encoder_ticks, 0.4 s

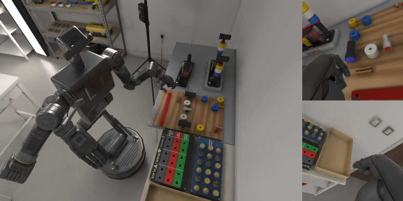R joints 98 64 -48 115 -95 109 -134, 380 -307 450, 0 0 -100, 100 0 0, 96, tips 15 -12 123, 21 106 124, 4 106 125, -13 107 122, -28 104 102. L joints 0 15 22 136 7 -105 27, 341 380 118, 7 -9 -99, -78 -63 0, 27, tips 16 -18 106, 16 -76 107, 7 -43 74, -10 -40 66, -21 -39 60. Torso joints 382. Base. Camera 743 -402 1126, -36 50 -79, 84 54 -5
3162,2779,1504,3360,966,3289,519,96,15,-12,123,21,106,124,4,106,125,-13,107,122,-28,104,102,2052,2222,2300,3598,2127,855,2354,27,16,-18,106,16,-76,107,7,-43,74,-10,-40,66,-21,-39,60,382,0,0,2048

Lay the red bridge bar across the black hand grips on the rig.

3162,2779,1504,3360,966,3289,519,96,15,-12,123,21,106,124,4,106,125,-13,107,122,-28,104,102,2051,2230,2154,3568,2127,914,2280,27,16,-17,106,16,-77,107,7,-43,75,-10,-40,66,-21,-39,60,382,0,0,2048
